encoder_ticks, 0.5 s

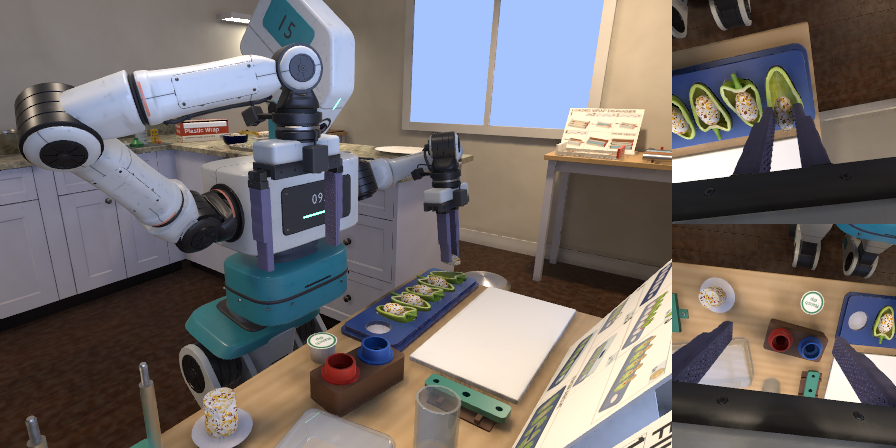R joints 151 48 -110 113 -43 100 -118, 309 -208 231, 0 0 -100, 0 100 0, 128. L joints 114 76 -89 139 -74 98 -116, 308 277 79, 13 0 -99, 1 100 0, 24. Torso joints 207. Base. Camera 777 -646 466, -64 71 -29, 74 67 -1
3771,2598,794,3339,1556,3190,708,128,3347,2911,1034,3633,1201,3160,725,24,207,0,0,2048

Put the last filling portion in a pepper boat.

3772,2598,794,3339,1555,3190,708,128,3341,2925,1035,3651,1205,3159,727,22,207,0,0,2048
